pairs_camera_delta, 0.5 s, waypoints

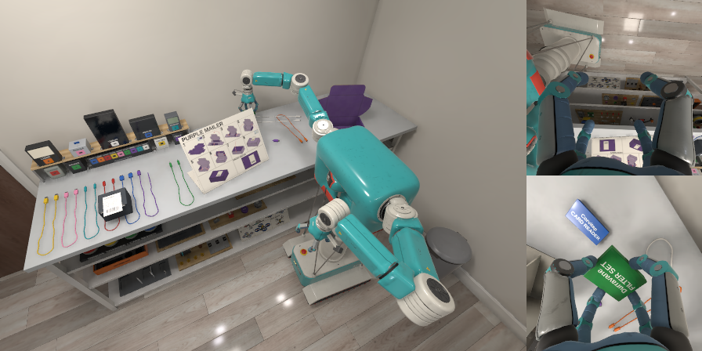R -88 -392 1519, 1 68 73, 91 -32 28, 64, tips 0 -39 123, 35 0 123, 0 38 123, -28 0 123. L 182 217 901, -11 50 86, -27 81 -51, 94, tips 0 54 123, 53 0 123, 0 -54 123, -54 0 123. Base. Camera 973, 0 -69 -73

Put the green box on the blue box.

R: position x=-23 y=+5 z=+9 rotation rx=+0.2 ry=-0.2 rz=+0.3 grip=-15 thumb thumb_x=+0 thumb_y=+12 thumb_z=-3 index index_x=-17 index_y=+1 index_z=-4 middle middle_x=+0 middle_y=-18 middle_z=-4 ring ring_x=+17 ring_y=+1 ring_z=-7 | L: position x=+0 y=+0 z=+0 grip=+1 thumb thumb_x=+0 thumb_y=+1 thumb_z=+0 index index_x=+0 index_y=+0 index_z=+0 middle middle_x=+0 middle_y=+0 middle_z=+0 ring ring_x=-1 ring_y=+0 ring_z=+0 | base forward=+0 left=+0 turn_left=+0.0
